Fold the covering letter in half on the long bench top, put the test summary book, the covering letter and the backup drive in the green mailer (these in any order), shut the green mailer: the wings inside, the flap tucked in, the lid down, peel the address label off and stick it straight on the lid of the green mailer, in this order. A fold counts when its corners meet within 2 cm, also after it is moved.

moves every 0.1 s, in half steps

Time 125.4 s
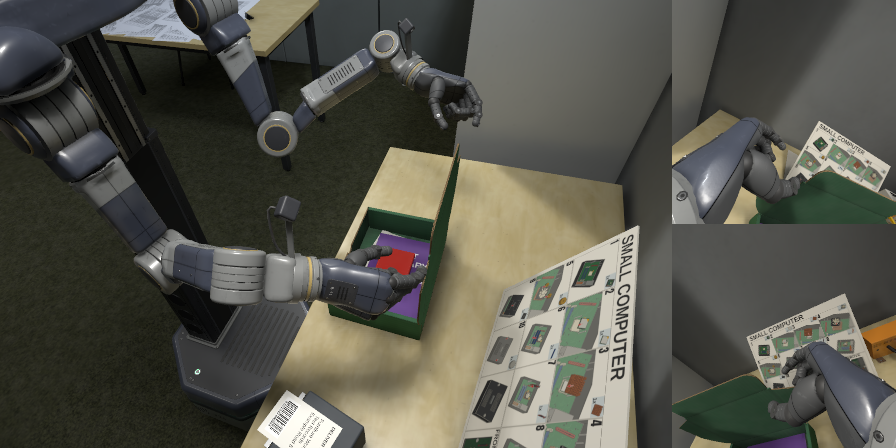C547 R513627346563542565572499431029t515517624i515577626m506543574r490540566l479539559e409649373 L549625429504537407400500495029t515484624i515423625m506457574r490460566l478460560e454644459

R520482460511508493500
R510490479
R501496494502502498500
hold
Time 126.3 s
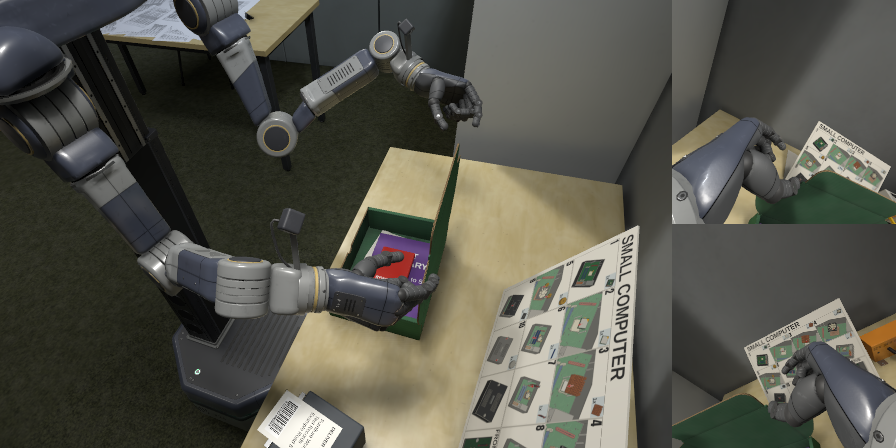C547 R516625343566537565570500429028t515517624i515576626m506544574r490540566l479539559e412648371 L549625427504537407400500495028t515483624i515423625m506457574r490460566l478460560e453644459

R528504555t500502500i500498500m499500500r500500499l500500501 L484504441t500499500i500501500m500500501r500500501l500501500
R528504553t500506499i500494499m500500499l500500499 L484504443t500496500i500504500m500500499r500500499l501500499
R526506554t499501500i499499500m500500501r500500501l500500501 L482504444t500499501m500500501r500500501l501500501
R523504550t500502500i500497500 L485504447t500498500i500503500
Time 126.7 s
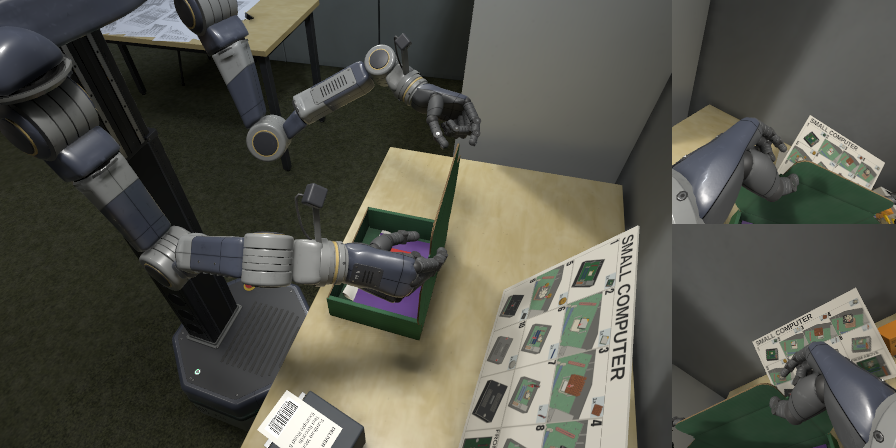C547 R522626355566537565570500429018t515523624i515570625m506543573r490540565l479539559e411648375 L545626414504537407400500495021t515479624i515428625m506457573r490460565l479461559e448645458

R513502533t500506499i500493499m500500499r500500499l500500499 L491502469t500493499i501507499m500500499r500500499l500500499
R503500512t500501500i500499500m500500501r500500501l501500500 L495502490t500498500i500501500m500500501r500499500l500501500
Rt500499500i500502500 Lt500494499i500505499m500500499r500500499l500500499
Rt500501501i500499501r500500501l500500501 Lt500501500i499500500m500500501r500500501l500500501
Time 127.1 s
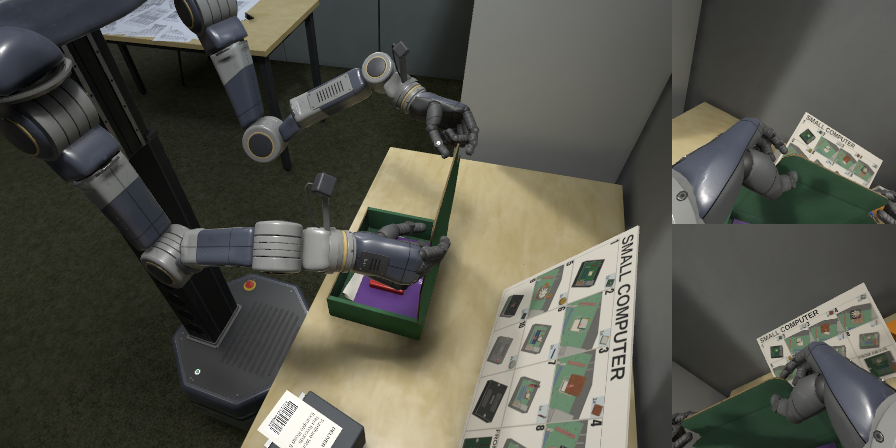C547 R524627359566537565570500429014t515526624i515567625m506543574r490540566l479539559e411649376 L544627410504537407400500495016t515475624i516431625m506457574r490460565l479461559e446645457

Rt500503501 Lt500496499i500505499m500500499r500500499l500500499
Lt500498501i500502501m500500501r500500501l500500501
Rt500505500i500494500
Rt500505500i500494500 Lt500498501i500502501
